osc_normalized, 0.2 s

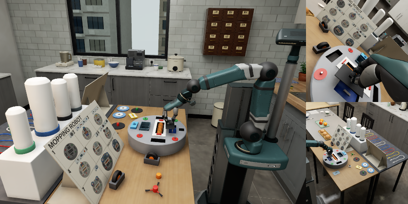R 99 -453 998, 0 0 -100, 5 -100 0, 1, tips 15 39 125, 25 55 126, 7 56 125. Base. Camera 1060 -434 1495, -92 -11 -37, -13 99 2

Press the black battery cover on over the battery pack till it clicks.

[0.000, 0.000, 0.000, 0.000, 0.000, 0.000, 1.00, 0.000, 0.000, 0.000, 0.000, 0.000, 0.000, 0.000, 0.000, 0.000, 0.002, 0.000, 0.000]
